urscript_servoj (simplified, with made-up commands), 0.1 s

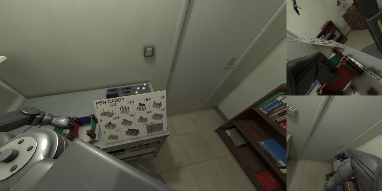R joints -23 134 45 93 111 -68 35, 525 -264 563, 0 0 -100, 100 0 0, 81, tips 13 -10 103, 18 89 104, 3 90 105, -11 90 102, -24 88 86. L joints 87 117 -130 86 146 -64 -130, 168 531 100, 12 -9 -99, -42 90 -13, 0, tips 13 -32 104, 18 -43 106, 4 -43 104, -11 -41 102, -23 -41 91. Torso joints 929. Base. Head 23 49. Camera 123 31 677, 61 26 -75, 39 -92 0
right: servoj([-0.3941, 2.3464, 0.7923, 1.6273, 1.9395, -1.1951, 0.6169])
right: rq_move(0)
right: set_thumb([0.013, -0.010, 0.103])
right: set_index([0.018, 0.089, 0.104])
right: set_middle([0.003, 0.090, 0.105])
right: set_ring([-0.011, 0.090, 0.102])
right: set_little([-0.024, 0.088, 0.086])
left: servoj([1.5258, 2.0397, -2.2643, 1.5044, 2.5513, -1.1118, -2.2607])
left: rq_move(255)
left: set_thumb([0.013, -0.032, 0.104])
left: set_index([0.018, -0.043, 0.106])
left: set_middle([0.004, -0.043, 0.104])
left: set_ring([-0.011, -0.041, 0.102])
left: set_little([-0.023, -0.041, 0.091])
set_torso([0.929])
set_base([0.000, 0.000, 0.0000])
set_head([0.3996, 0.8504])

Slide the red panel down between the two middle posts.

left: servoj([1.5530, 2.0208, -2.3123, 1.4814, 2.5640, -1.0975, -2.2833])
left: set_thumb([0.011, -0.050, 0.097])
left: set_index([0.016, -0.029, 0.099])
left: set_middle([0.004, -0.038, 0.102])
left: set_ring([-0.010, -0.038, 0.100])
left: set_little([-0.023, -0.041, 0.092])
set_base([0.000, 0.000, 0.0001])
